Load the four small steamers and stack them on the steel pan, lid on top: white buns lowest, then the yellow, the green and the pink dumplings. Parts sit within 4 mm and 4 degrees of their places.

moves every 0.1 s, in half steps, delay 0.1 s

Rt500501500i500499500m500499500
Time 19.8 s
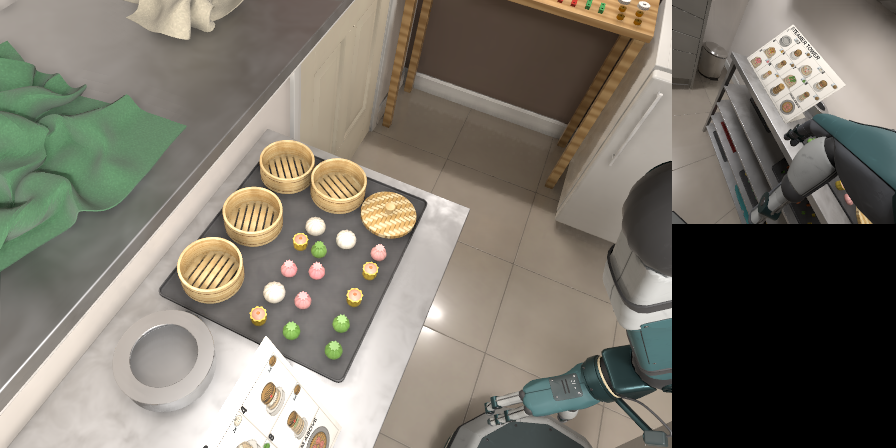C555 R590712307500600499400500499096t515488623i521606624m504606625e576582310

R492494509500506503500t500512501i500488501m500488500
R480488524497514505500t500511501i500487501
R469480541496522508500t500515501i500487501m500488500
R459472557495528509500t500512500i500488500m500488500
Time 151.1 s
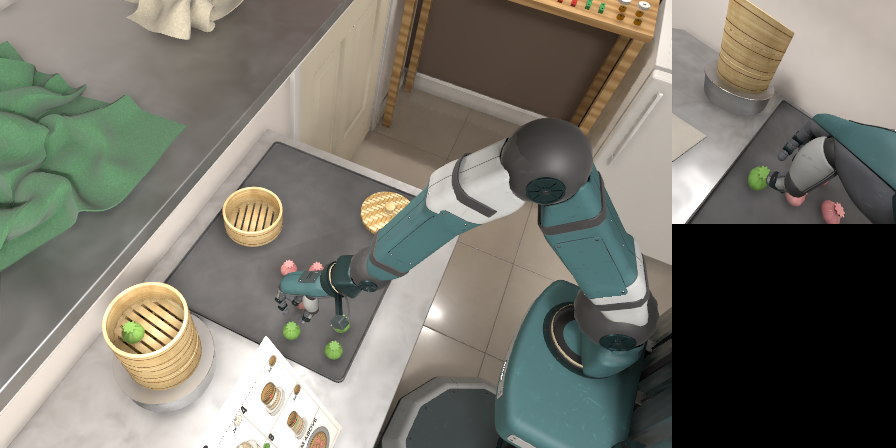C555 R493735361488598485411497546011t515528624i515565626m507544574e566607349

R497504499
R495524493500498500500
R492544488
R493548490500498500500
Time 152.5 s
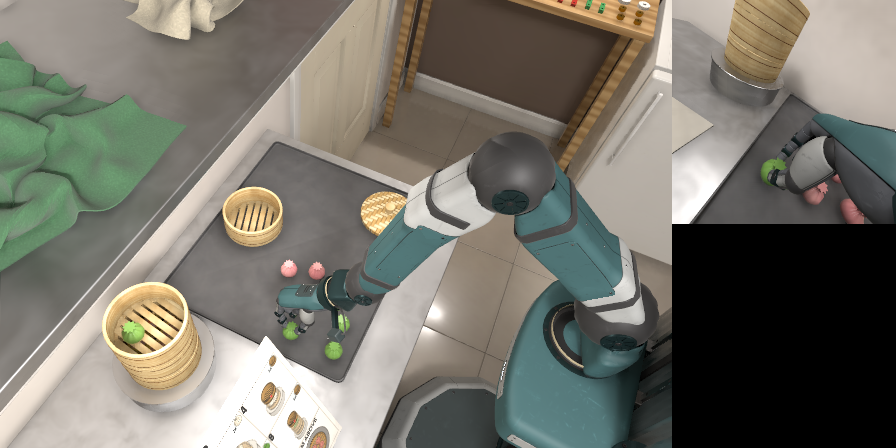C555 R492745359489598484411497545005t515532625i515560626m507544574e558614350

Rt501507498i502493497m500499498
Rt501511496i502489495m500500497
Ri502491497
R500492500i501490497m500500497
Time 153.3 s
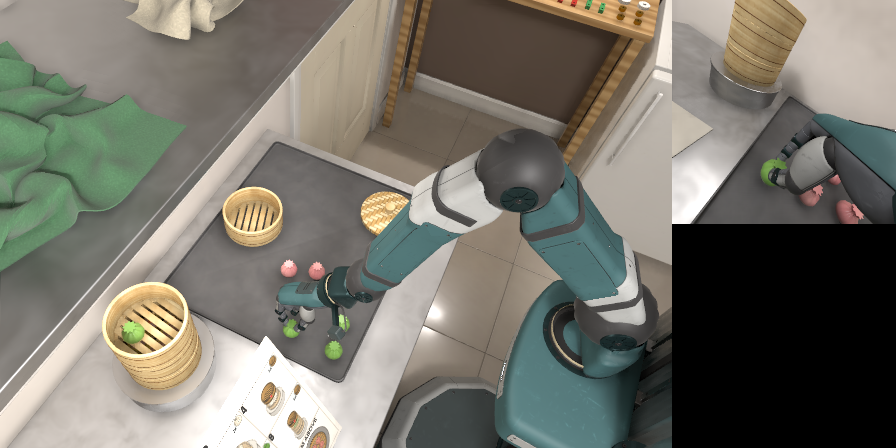C555 R491739359489598484411497545003t515533624i516558625m507544569e564609349

R480400506
R464394508
R452396509t501510497m500500497
R440402505500498500500
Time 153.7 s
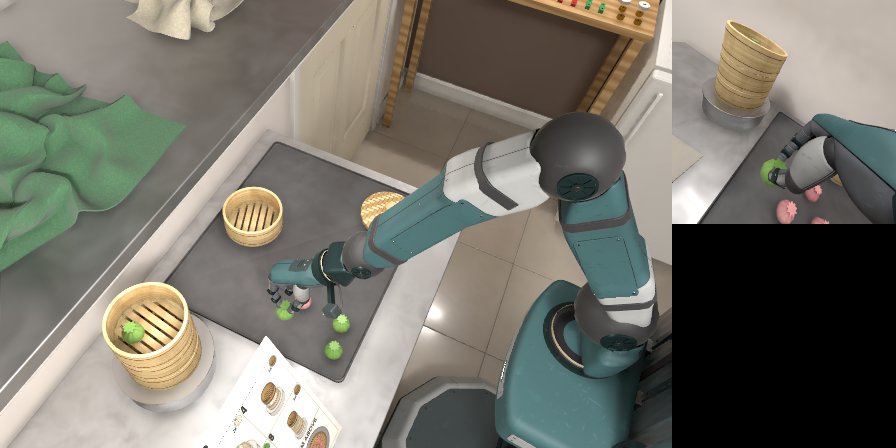C555 R486719361489598484411497545003t515533624i516558625m507544566e575600346

R430410500500496500500
R422416496500496500500m500501498
R416424490500494500500
R411428481500494500500
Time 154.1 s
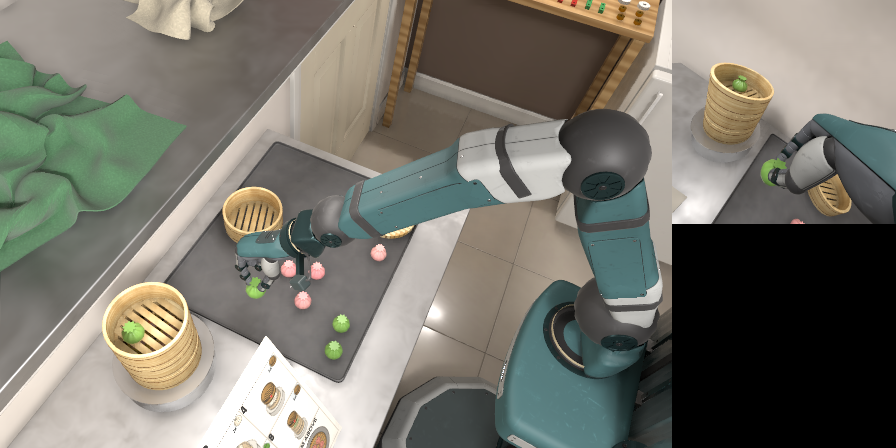C555 R471700361489598484410497543004t515533624i516558625m507545563e575600345

R410434472500492500500
R409440463500492500500
R409448453499490503500
R416468446499490503500
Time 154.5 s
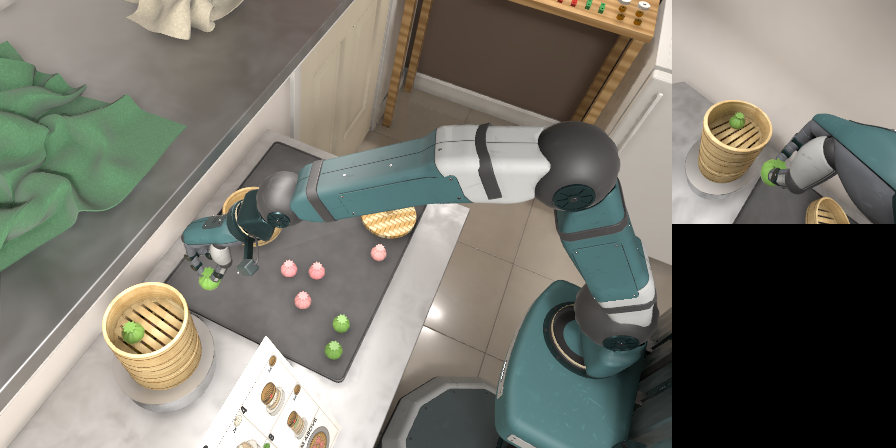C555 R452687354491598483407498537004t515533624i516558625m507545563e566606343

R430498441501490502500
R451522454500492500500
R473536472
R492532488499498503500
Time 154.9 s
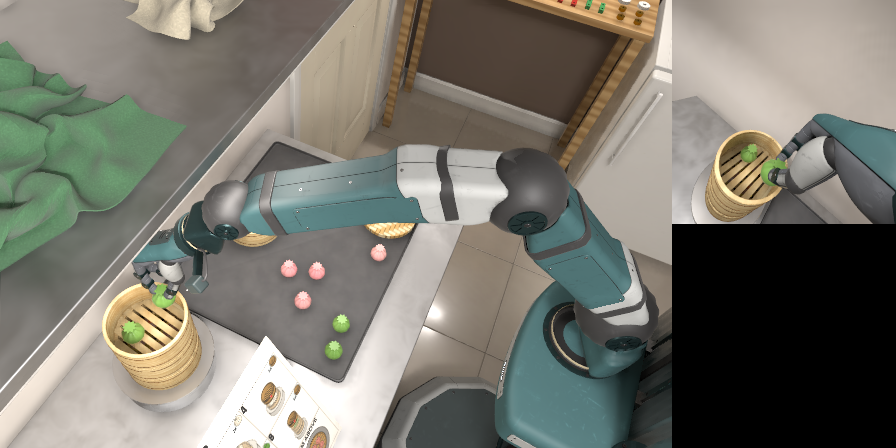C555 R439687344492598483405498531004t515533624i516558625m507545563e557614341

R499518496
hold
hold
hold
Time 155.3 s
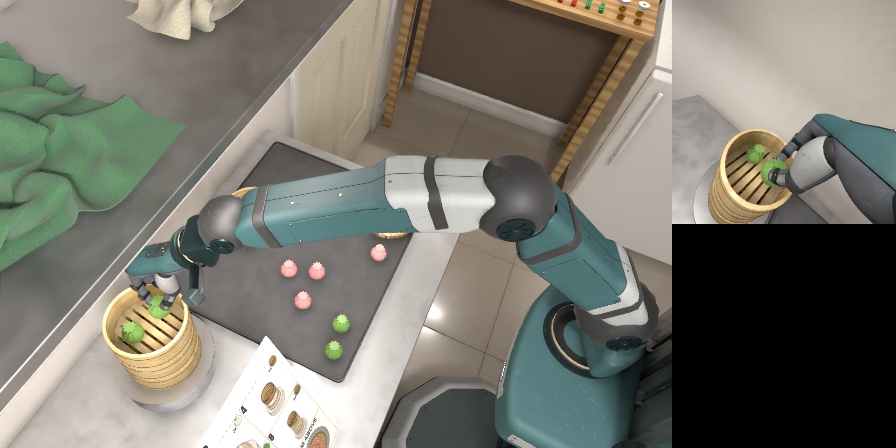C555 R439691343491598483405497531004t515533624i516558625m507545563e556614341

R503524501
R503548501
R500554500
R500546500
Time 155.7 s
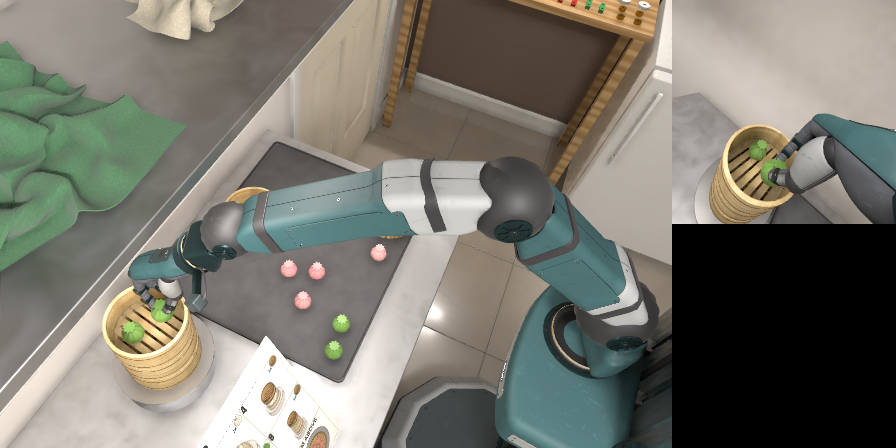C555 R439697343491598483405497531004t515533624i516558625m507545563e554616341

R502534499
R500522500
R500510500
R501504502
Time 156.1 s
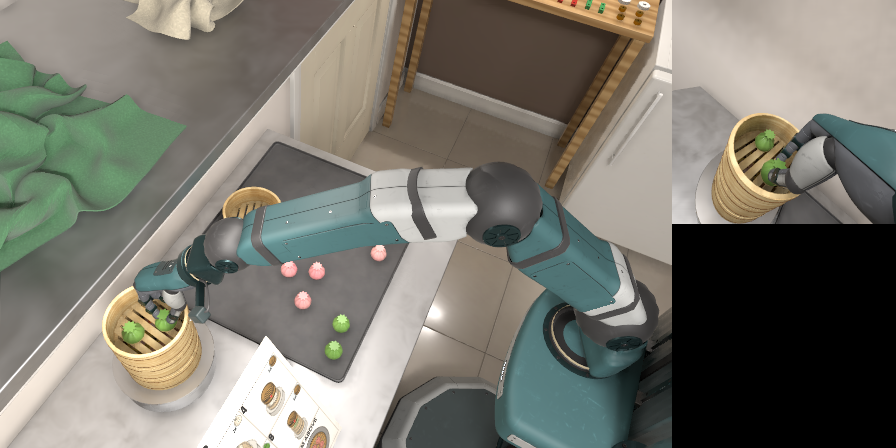C555 R439703343491598483405497531004t515533624i516558625m507545563e553618341

hold
hold
Rt501508498i501493498
Rt500503499i500498499
Rt500499500i500501500
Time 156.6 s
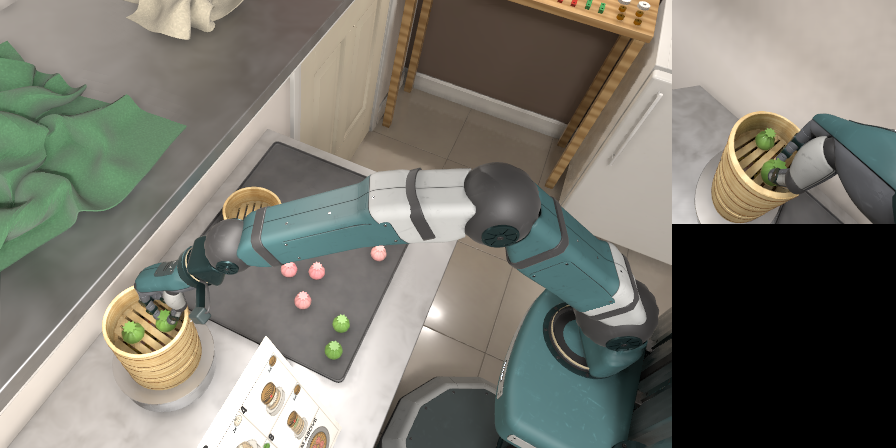C555 R439703343491598483405497531005t515533624i516559626m507545563e553618341

Rt500497500i500503500
Rt500495500i500504500
hold
Rt500498500i499504500m500500501
Rm500501503
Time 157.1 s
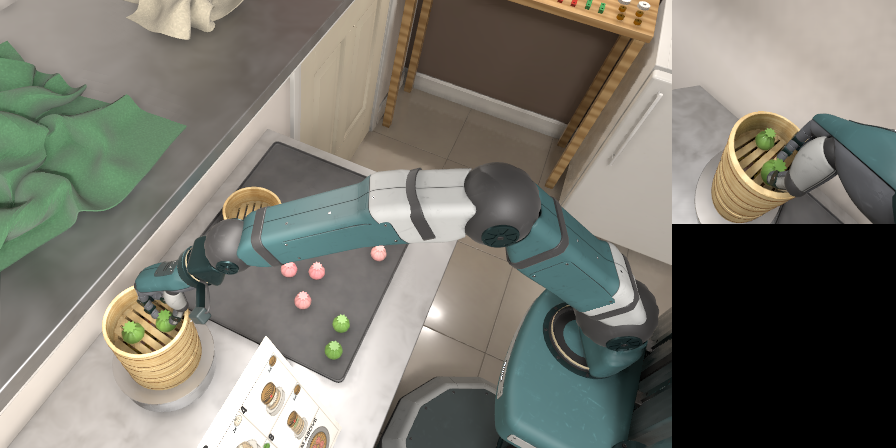C555 R439703343491598483405497531011t515528624i516563625m507545563e553618341

R500498500m500499506
R500486500m499498508
R500470500
R503446501m499501503
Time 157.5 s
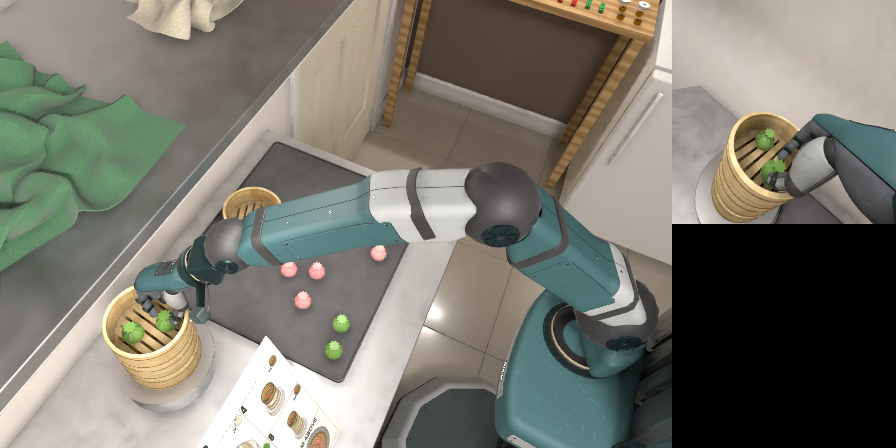C555 R439702343491598483405497531011t515528624i515565626m506544570e554617341

R512432504m500500502
R544438511503498498500m500500502
R576460518506498498500m500500502
R595494525506498498500m500500502
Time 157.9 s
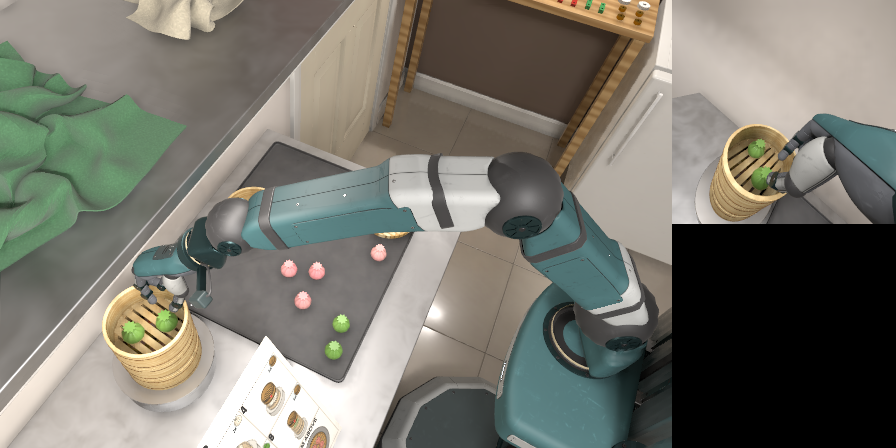C555 R445690345492598484405497530011t515528624i515566626m506543572e563608341

R600526526506498498500
R599546527508498497500
R597554525508496497500
R595558525507498495500
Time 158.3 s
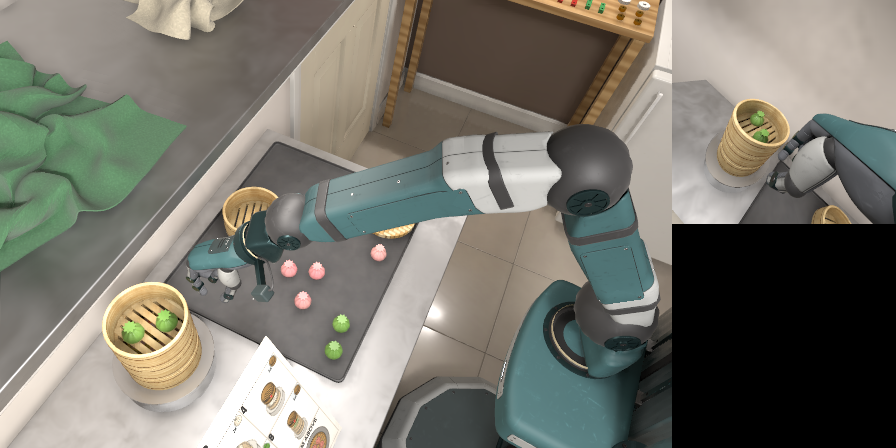C555 R466695350492599489404496528011t515528624i515566626m506543574e575600342

R593562526507498495500
R592564524507498495500
R592564524508498497500
R590564525508500497500
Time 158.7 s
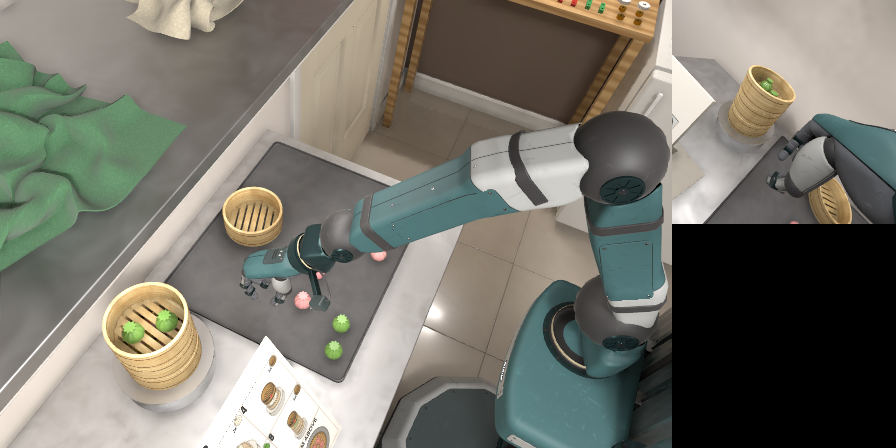C555 R485708355494600494404496527011t515528624i515566626m506543574e581597343

R590566525507500495500
R587566525507500495500
R586568523507502495500
R578564522505504497500
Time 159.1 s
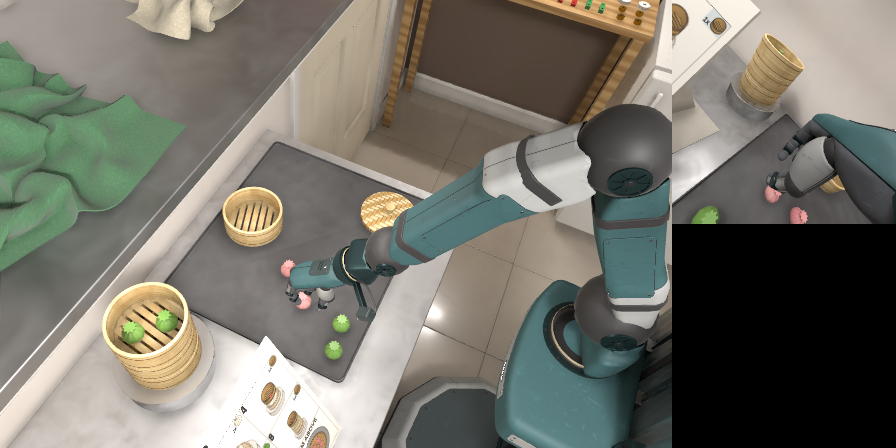C555 R504722360496600499404497527011t515528624i515566626m506543574e581597345

R567560519503504498500
R549550515502504499500
R532538512502504499500
R515520507
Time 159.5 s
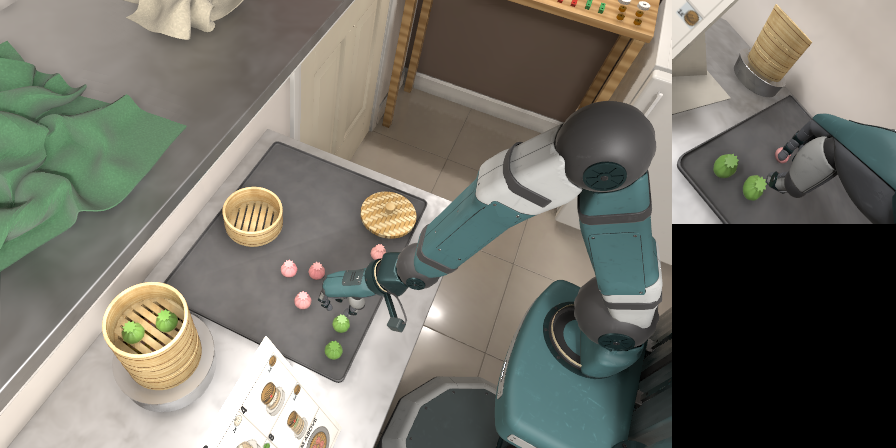C555 R516734363497600501404497529011t515528624i515566626m506543574e576600349

hold
R501500502
hold
R500504500
